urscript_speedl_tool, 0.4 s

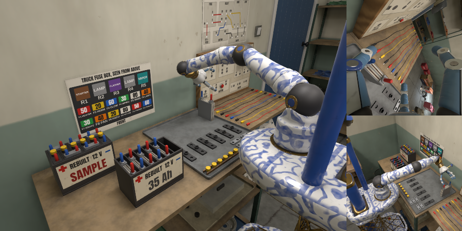R 202 418 1288, 63 51 58, 77 -43 -46, 129, tips 0 -72 146, 63 36 147, -62 36 146. Base. Camera 666, -2 45 90, 100 4 0

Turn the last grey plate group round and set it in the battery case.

speedl(in_tool([-0.028, -0.011, 0.044, -0.07, -0.04, 0.07]), a=5)
rq_move(24)
set_thumb([0.000, 0.000, 0.000])
set_index([0.000, 0.000, 0.000])
set_middle([0.000, 0.000, 0.000])
set_base([0.000, 0.000, 0.000])
